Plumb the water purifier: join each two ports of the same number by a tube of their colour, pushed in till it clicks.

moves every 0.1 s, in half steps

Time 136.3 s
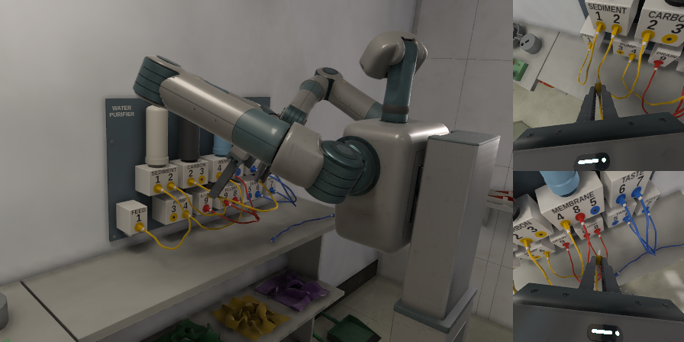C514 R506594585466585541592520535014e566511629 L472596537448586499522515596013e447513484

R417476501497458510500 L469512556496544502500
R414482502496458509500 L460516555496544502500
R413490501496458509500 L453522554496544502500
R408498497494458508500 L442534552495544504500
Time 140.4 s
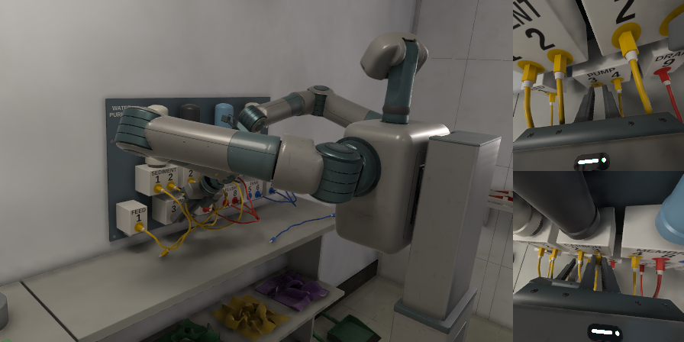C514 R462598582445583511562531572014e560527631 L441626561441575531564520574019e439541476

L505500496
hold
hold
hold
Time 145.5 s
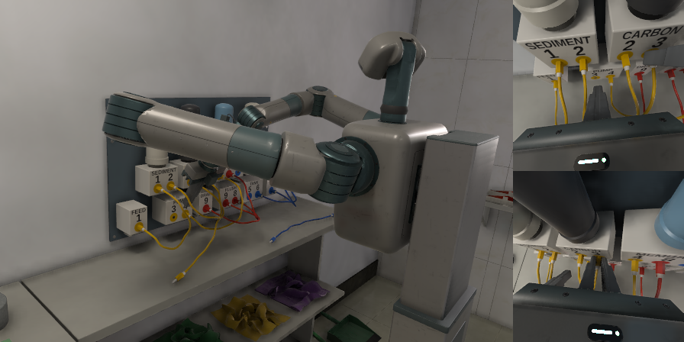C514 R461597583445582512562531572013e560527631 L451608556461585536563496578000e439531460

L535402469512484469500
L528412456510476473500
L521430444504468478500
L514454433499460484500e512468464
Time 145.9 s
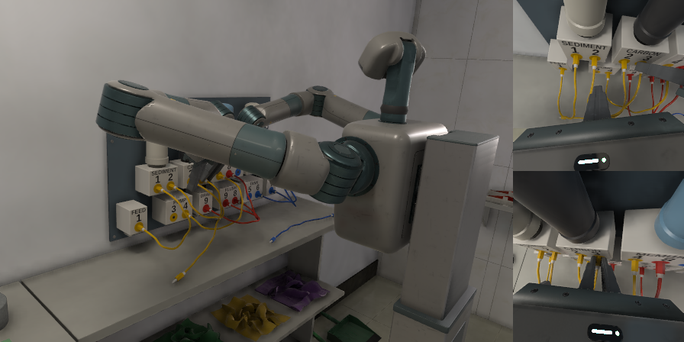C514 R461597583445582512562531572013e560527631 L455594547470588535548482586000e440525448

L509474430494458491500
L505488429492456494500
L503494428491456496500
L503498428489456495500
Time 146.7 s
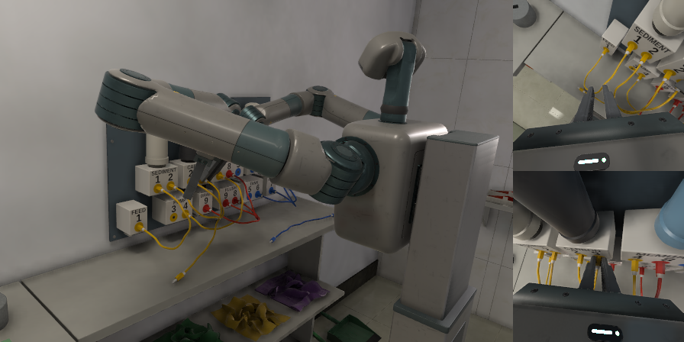C514 R461597583445582512562531572013e560527631 L457593523465593509495489599021e443520442

L519520440492456494500e500498503
L524526443493456492500
L527530446493456492500
L529532447494456491500
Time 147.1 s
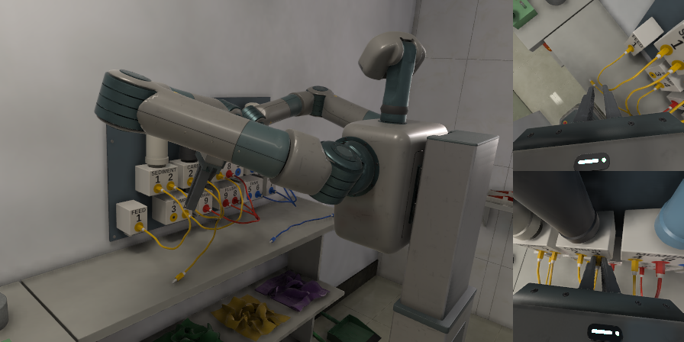C514 R461597583445582512562531572013e560527631 L460597514468595497471493596021e443520441

L529534447494456491500
L529540450497456490500
L529552454497456490500e494528498
L523576465498458493500e488540506
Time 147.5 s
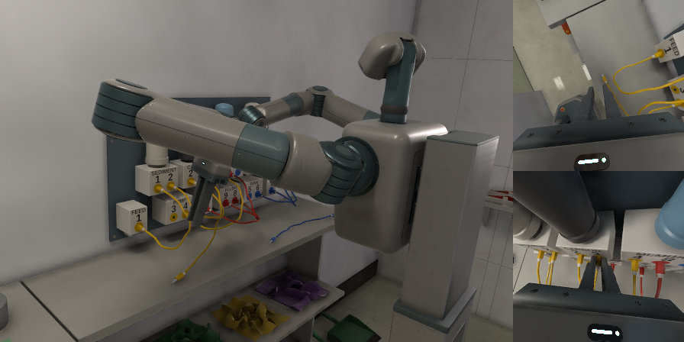C514 R461597583445582512562531572013e560527631 L465606504477596486443498582021e442524440

L517598477499462494500e485554517
L511616488501468496500e483568523
L507618498501474496500
L503608502501480498500
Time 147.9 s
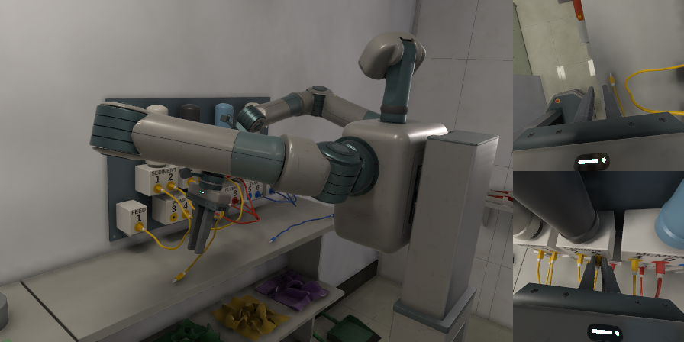C514 R461597583445582512562531572013e560527631 L466627502483597482428501570021e439535443

L502590504503484500500
L503568502502488501500
L504546501502492501500
L504524501
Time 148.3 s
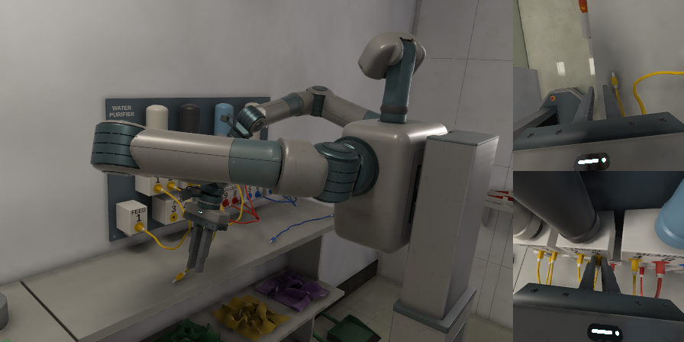C514 R461597583445582512562531572013e560527631 L466639503484597481423500564021e437544446

hold
hold
hold
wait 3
L502496501
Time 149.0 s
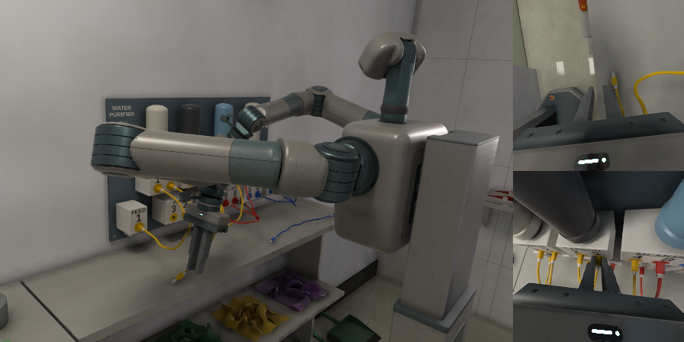C514 R461597583445582512562531572013e560527631 L466640503484597481423500564021e437545446

hold
hold
hold
L488500509501500498500
L473502520e499496502
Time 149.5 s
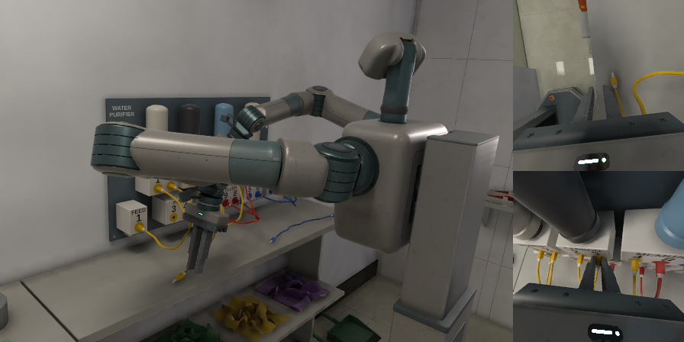C514 R461597583445582512562531572013e560527631 L465640503484597482423500564021e437545446

L459506529501502498500e498494506
L455510531501502498500
L465520521
L478528509
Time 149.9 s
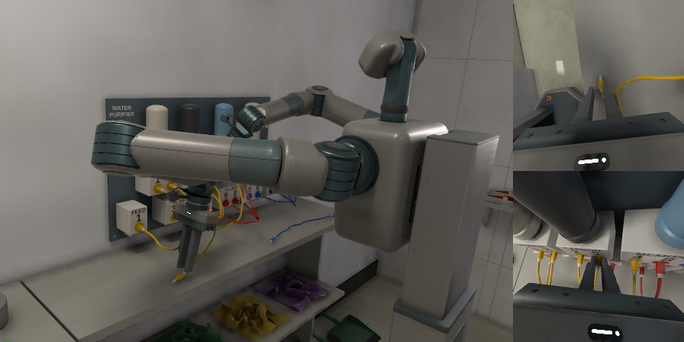C514 R461597583445582512562531572013e560527631 L457642508486597482424501565021e437545447

L490532500502502501500
L497528498
L500518497
hold
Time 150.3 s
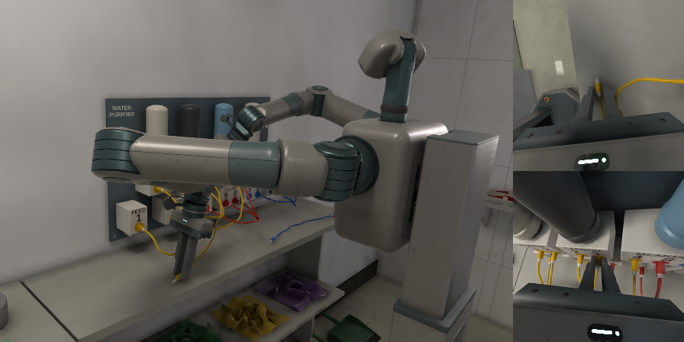C514 R461597583445582512562531572013e560527631 L455647508486597483424500565021e437548447

hold
hold
L503498500500500500479
hold
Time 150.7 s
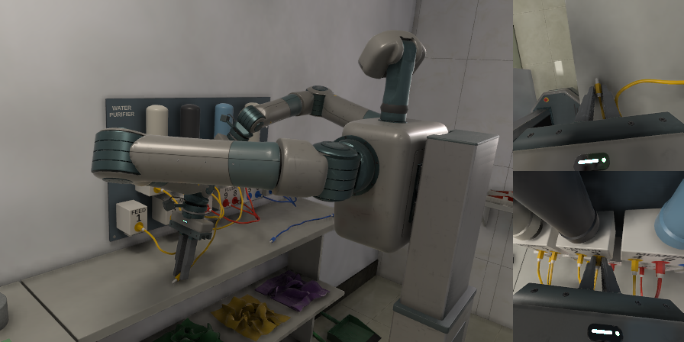C514 R461597583445582512562531572013e560527631 L455648508485597483424500565014e437548447

hold
hold
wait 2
L516476499500502500500
L529454501500508500500
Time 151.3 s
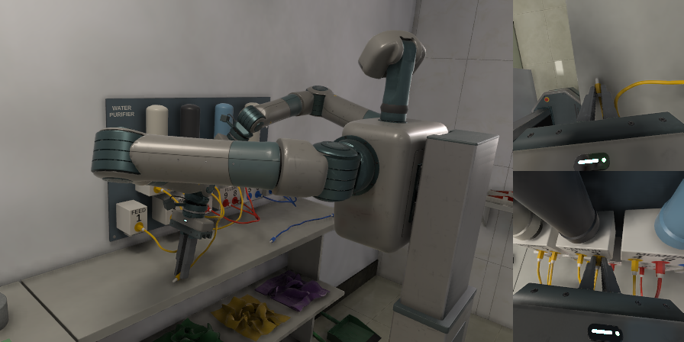C514 R461597583445582512562531572013e560527631 L456646508486597483425500566013e437548447

L542428506500518503500
L551418515499528502500e501452526
L551422525499536502500e504448542
L548432530497542500500
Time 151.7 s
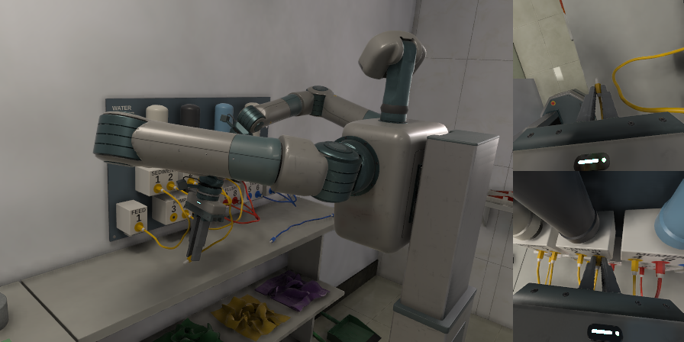C514 R461597583445582512562531572013e560527631 L464633511482597486438499578013e437540450

L538444533498544503500
L528452533498546503500
L517458535499546504500
L510466534501544506500
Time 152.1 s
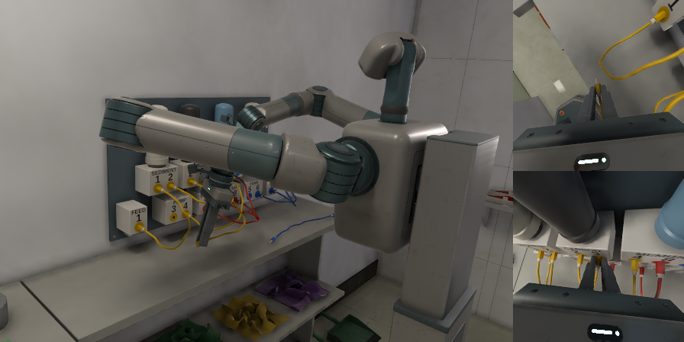C514 R461597583445582512562531572013e560527631 L468625517476597491462499593013e438534457

L504470532502544507500
L499476532504544505500
L492480534505544506500e502486497
L488482533507544508500
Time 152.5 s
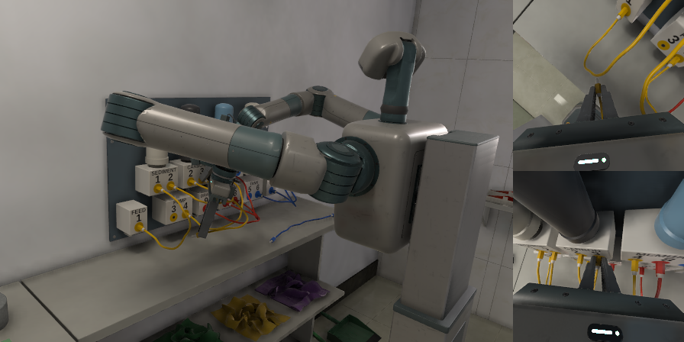C514 R461597583445582512562531572013e560527631 L467621523472596499485497599013e439531458

L484484535508544509500
L484488535511542508500
L481492536514542508500
L480494537515542506500
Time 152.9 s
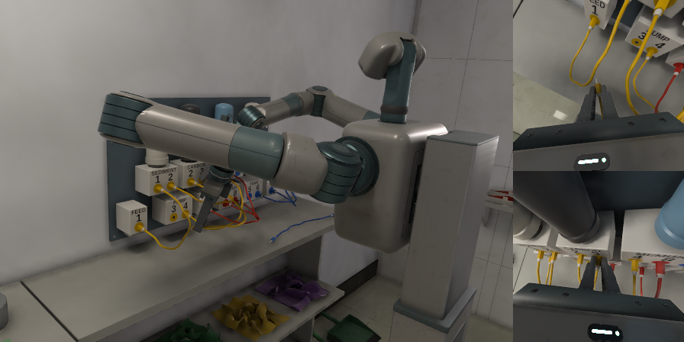C514 R461597583445582512562531572013e560527631 L463619530469594515516490598013e439531454

L477496538517540507500
L476498542520540507500
L474502545521540508500e501524451
L473504550522540507500
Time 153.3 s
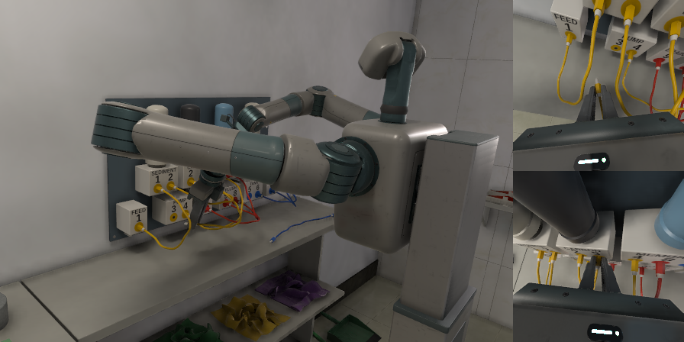C514 R461597583445582512562531572013e560527631 L458620538471590533540480589013e439535445

L471508556525538506500
L469512562525534506500
L465516568526528505500
L464520573525522503500
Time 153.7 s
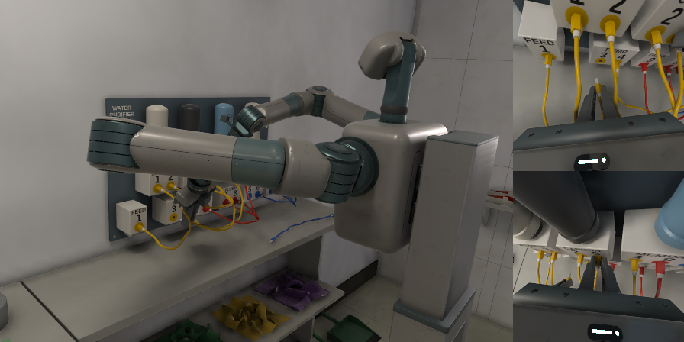C514 R461597583445582512562531572013e560527631 L452623549477583551558469576013e439541439

L468518564520514503500e496530512
L477516548515508503500
L487508528
hold
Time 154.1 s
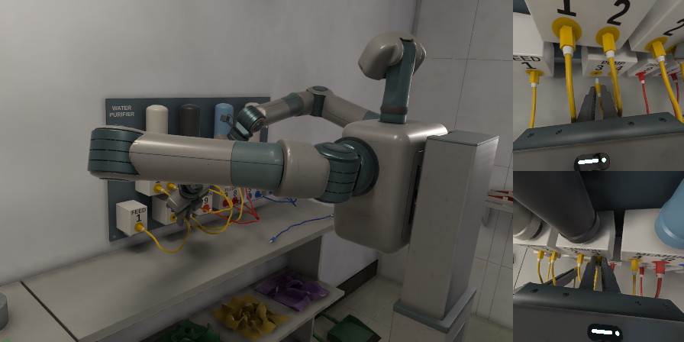C514 R461597583445582512562531572013e560527631 L447626557478578559562464570013e438545440

hold
hold
R505498496 L500496503502504501500
R503498500 L497498508502506501500
L492498511
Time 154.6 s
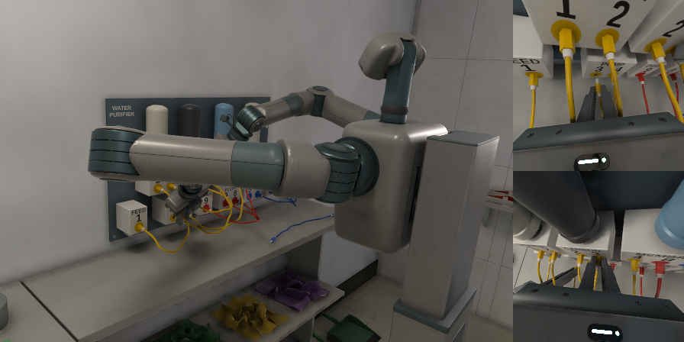C514 R461597583445583512562531572013e560527631 L446626557479577560563464568013e438546440

R503498500500500500500 L489498512
L489498512
L488498513500500503500
L488498513
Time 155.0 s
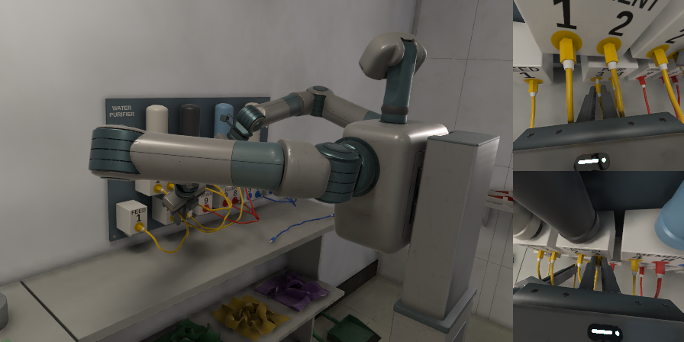C514 R461597583445583512562531572013e560527631 L444626559479577560564464568013e438545441

R502500501 L489496515
L489496515
hold
hold
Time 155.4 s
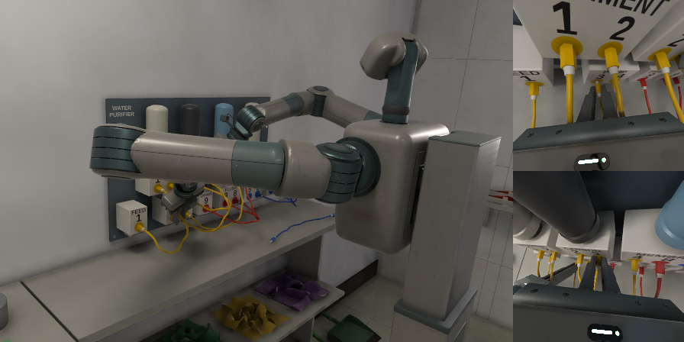C514 R461597583445583512562531572013e560528631 L443626560479578559564465568013e438545442

hold
hold
R499500504 L487496515503500502500
R494500508500500503500 L476496522
R493500510 L470496528504500505500
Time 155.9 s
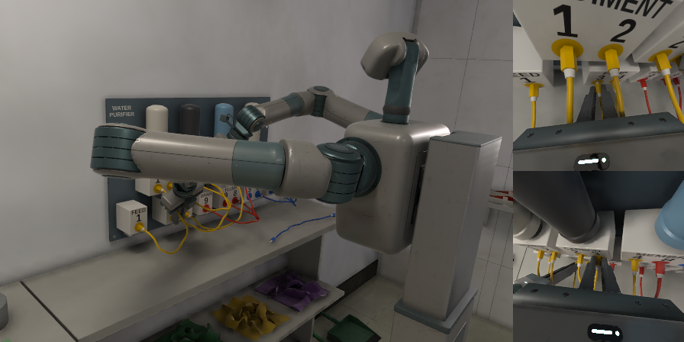C514 R461597583445583512562531572013e560528631 L442626560480578559564464568013e438545443

L466496530504500508500
R493500510 L465496531506498509500
R493500510 L464496533
hold
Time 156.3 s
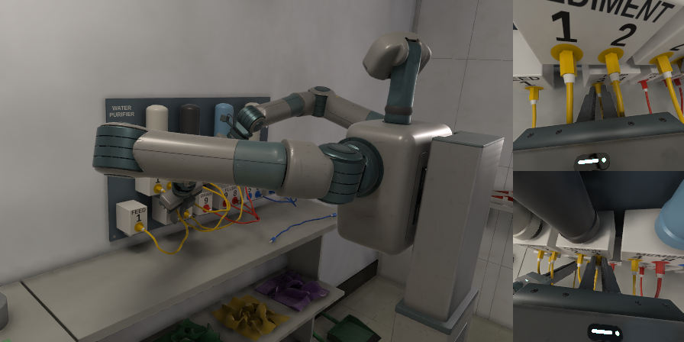C514 R461597583445583512562531572013e560528631 L442626561479578559565465568013e438545444

L471496526
R495500506 L481496519506498505500
R498498503 L493496510503498502500e499498494
R502498501500500500500 L502496501503500500500e502498491
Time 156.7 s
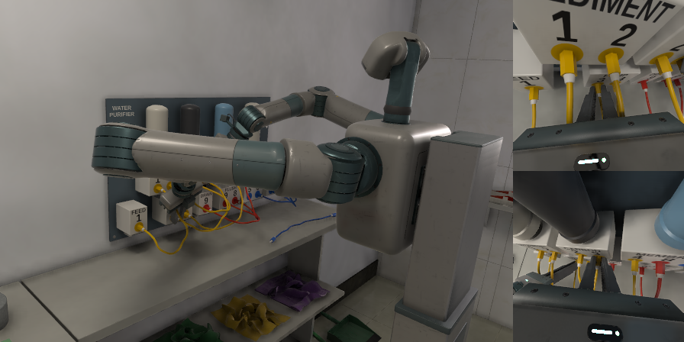C514 R461597583445583512562531572013e560528631 L442626561479578559564465568013e438545444

R504498498 L508496499501500498500e500494493
L510496497
hold
hold
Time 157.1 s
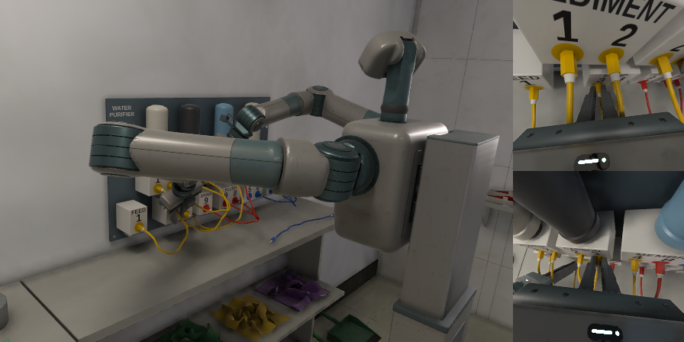C514 R461597583445583512562531572013e560527632 L442626561479578560564465568013e437544443

hold
R502498501500500500510 L507496500501502498510
R502496501500500500507 L507494498501502498508
R511486498 L507476488
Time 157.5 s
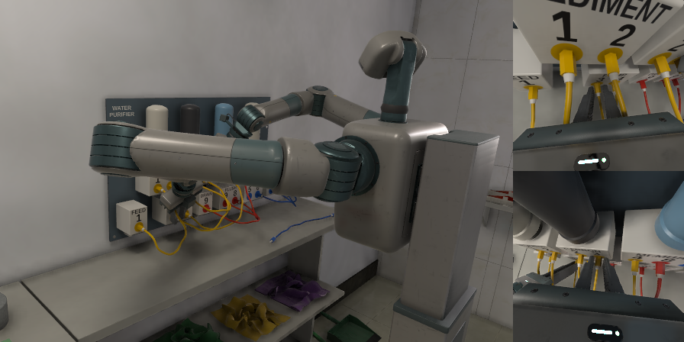C514 R460597583445583512562531572022e560527631 L442626561480578560564464568021e438544443

R520474497 L507456473
R524466495 L505426459
R524466495 L503404452
R521470495 L497388446
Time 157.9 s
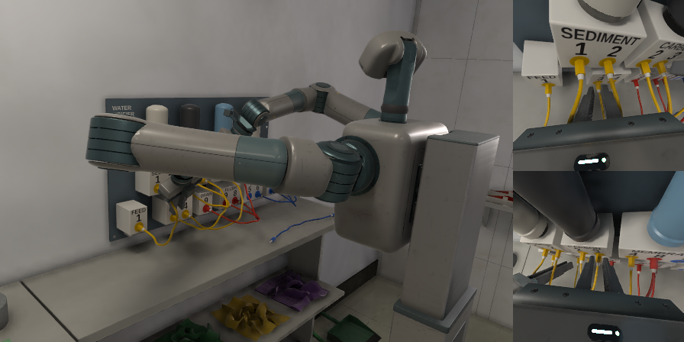C514 R464592582445583512562531572020e562524632 L442613554480577560564464568021e440539434

R521474498 L499382444500498500500e528446429
R531474505500504500500 L505378446499494502500e529444437
R545474516502510501500 L517384453497490500500
R572478533504522498500e538470513 L542414474494478501500
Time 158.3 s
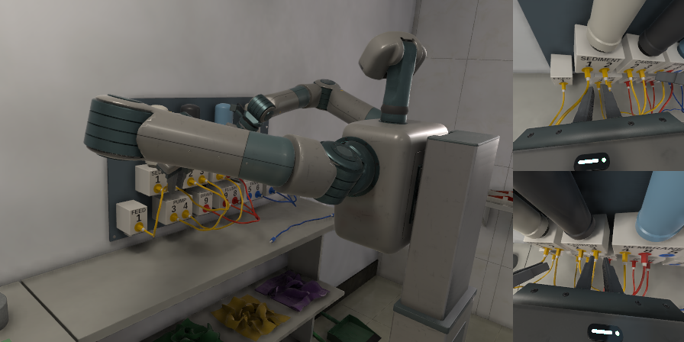C514 R468588583445583513563531571020e566521633 L443595546478577559562464570021e445530422

R595486553505534496500e545466516 L564446497492466501500
R609492565506540495500e551468518 L580478516490460503500
R614498571506544495500e550478519 L584494527490458503500
R612502570506544495500e547482517 L585506526490456503500
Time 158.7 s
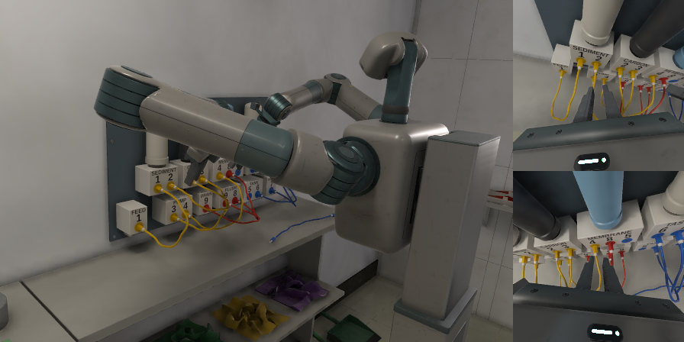C514 R488587595453583529580527554020e575515637 L457588547464580548543469585021e444519437

R612504567506544495500e545484516 L585512523490456503500
R611508564505544494500e547488517 L585516520490456500500
R611512564506544492500e544494518 L585520520491456498500
R611516564506544492500e544498518 L585526520491456498500
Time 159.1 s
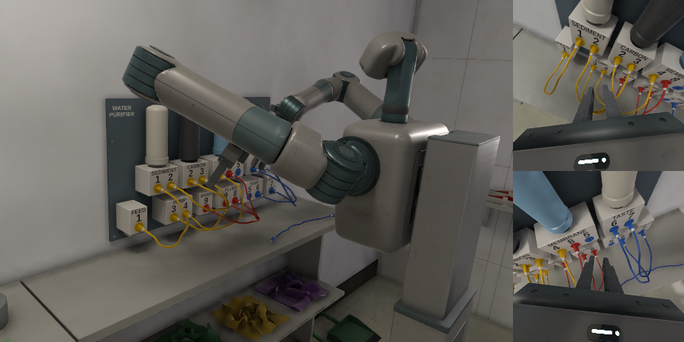C514 R507588607465583543592523531020e584513640 L471591551453582531518474595021e447508469

R610518566506544492500e544502518 L583528519491456498500
R610520563503544492500e547508520 L583532519491456498500
R608524562503544492500e547510520 L581536518492456497500
R607528561503544492500 L581542518491458496500
